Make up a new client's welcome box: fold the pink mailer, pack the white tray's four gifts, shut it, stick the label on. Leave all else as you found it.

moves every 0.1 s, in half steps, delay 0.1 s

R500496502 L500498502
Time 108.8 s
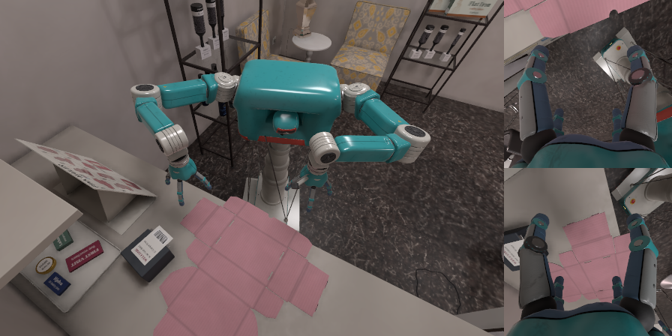C552 R448663358500600499599499488126t500427623i572500623m500572623r428500623e409622419 L551669355500600501401500512126t500573623i573500623m500427623r427500623e621625373

R500492502 L500494502
R500484502e500502496 L500482502e500490500
R502470502e500498496 L500468502e500476502
R500458502e502488496 L500458502e500466502
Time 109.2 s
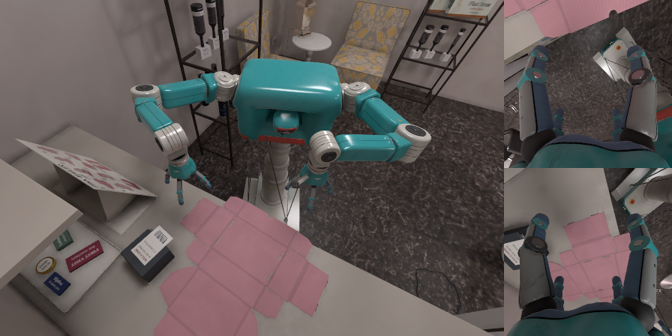C552 R448661358501600500599499488126t500427623i572500623m500572623r428500623e409622419 L551666355500600501401500512126t500573623i573500623m500427623r427500623e620624373

R500450504e502482494 L502452504e498462502
R500448502e502474496 L500448502e498456502
R502452502e502470498 L500452502e500456502
R500452502e502468498 L500452502e500458502
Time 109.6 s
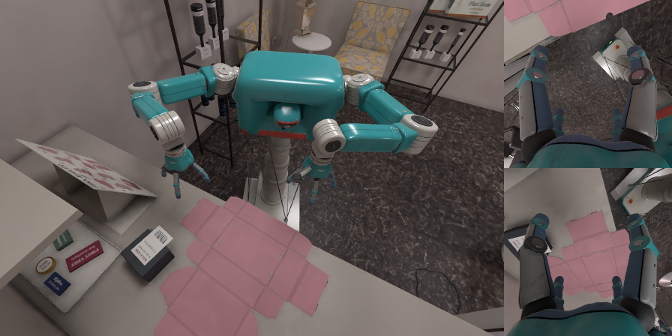C552 R448651358501600500599499488126t500427623i572500623m500572623r428500623e410618418 L551656356500600501401500512126t500573623i573500623m500427623r427500623e620616373

R500450502e502466498 L500450502e500456502
R500452502e502466498 L500452502e500456502
R502452502e502464498 L500452502e500456502
R502452502e502466498 L500452502e500456502
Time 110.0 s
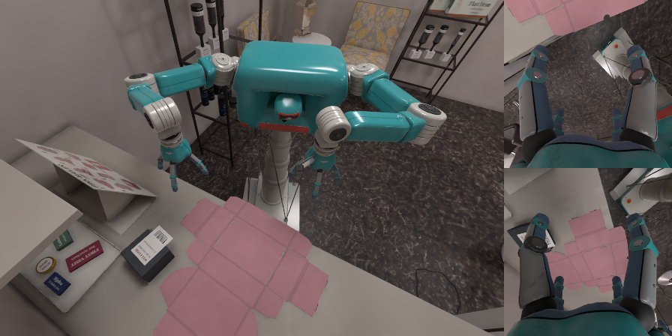C552 R448641358501600499599499488126t500427623i572500623m500572623r428500623e411610417 L551646356500600501401500512126t500573623i573500623m500427623r427500623e620606374

R500454502e502466498 L500452502e500456502
R500458502e502468498 L500458502e500460502
R500462502e502474498 L500462502e500466500
R500460502e502474496 L502460502e500464500
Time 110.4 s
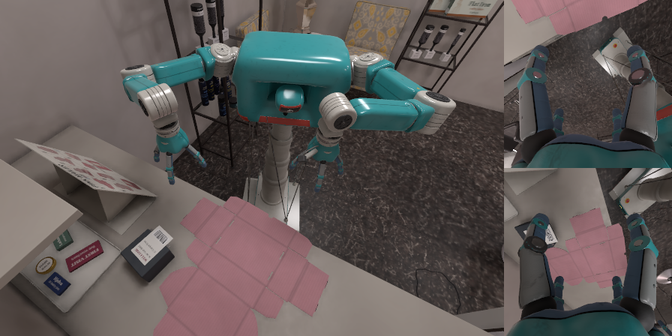C552 R448632358501600500599499488126t500427623i572500623m500572623r428500623e411603417 L551637355500600501401500512126t500573623i573500623m500427623r427500623e620597374

R500460502e502472498 L500460502e502462500
R500466502e502476498 L500466502e502466500
R502480502e502490498 L500480502e502480500
Re502502498
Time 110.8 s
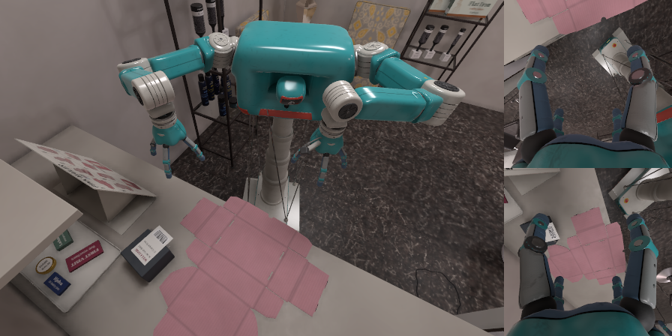C552 R448625358501600499599499488126t500427623i572500623m500572623r428500623e411597416 L551630355500600501401500512126t500573623i573500623m500427623r427500623e620589374

Re502506498 Le500502500
hold
hold
hold
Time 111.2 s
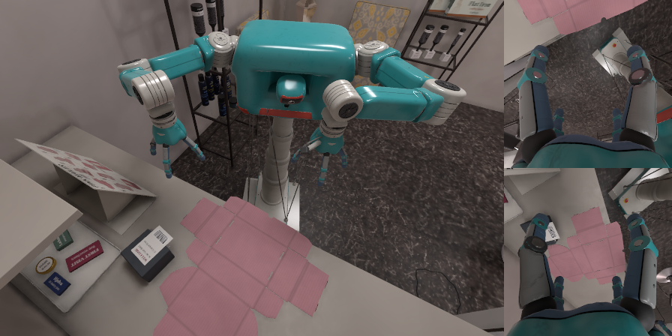C552 R448625358501600500599499488126t500427623i572500623m500572623r428500623e412598416 L551630355500600501401500512126t500573623i573500623m500427623r427500623e620588374

R500496502 E495504
E481515
E467526
E465527
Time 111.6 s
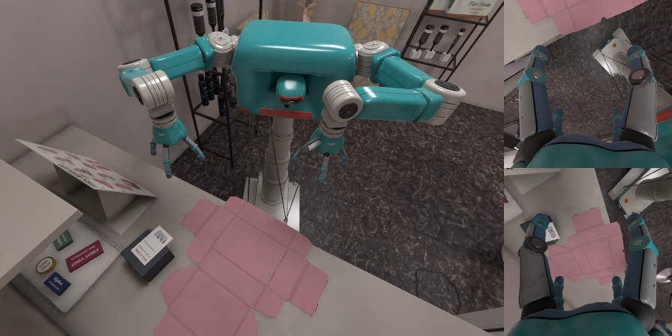C552 R448625358501600500599499488126t500427623i572500623m500572623r428500623e412598416 L551630355500600501401500512126t500573623i573500623m500427623r427500623e620588374

hold
hold
hold
hold
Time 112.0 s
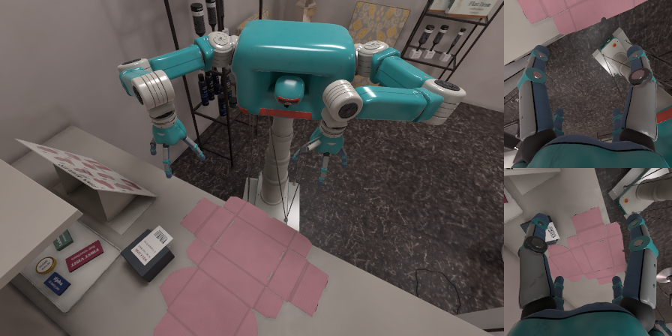C552 R448625358501600500599499488126t500427623i572500623m500572623r428500623e412598416 L551630355500600501401500512126t500573623i573500623m500427623r427500623e620588374

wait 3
E494499
E473494
E441486
E407478
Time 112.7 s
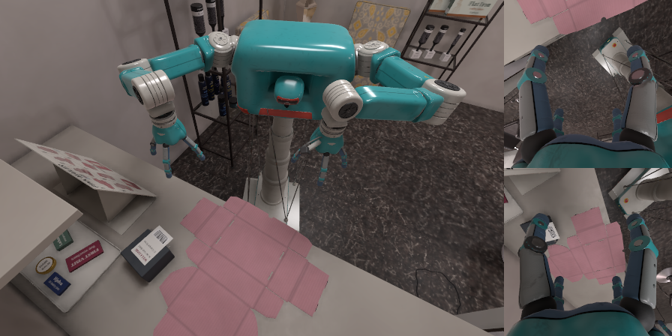C552 R448625358501600500599499488126t500427623i572500623m500572623r428500623e412598416 L551630355500600501401500512126t500573623i573500623m500427623r427500623e620588374

E382473
E368470
E370470
E387474
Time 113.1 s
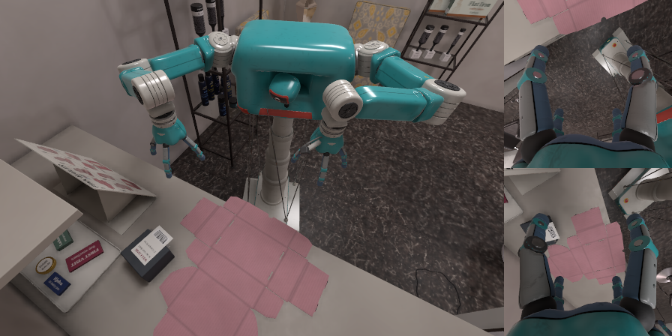C552 R448625358501600500599499488126t500427623i572500623m500572623r428500623e412598416 L551630355500600501401500512126t500573623i573500623m500427623r427500623e620588374

E418481
hold
hold
hold
